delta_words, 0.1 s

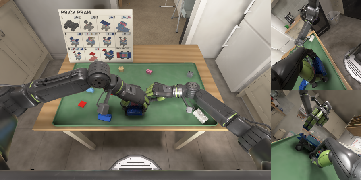R 54 561 331, -70 71 0, -71 -70 1, 5, tips 15 33 125, 16 62 126, 6 44 74, -10 40 66, -21 39 60. L -4 483 241, 0 100 -1, -100 0 -1, 57, tips 15 -9 124, 24 -82 125, 6 -82 125, -10 -43 56, -22 -41 51. Base. Head 0 55. Camera 594, 0 82 57, 100 0 0

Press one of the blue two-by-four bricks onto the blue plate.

R left 1 down 4 tipaway 0 close 2t500501499i501497500m500500500r500500500l500500500 L down 2 away 1 tipaway 0 close 15t502464492i499518497m499519495r500500500l500500500 B500500500 E501500
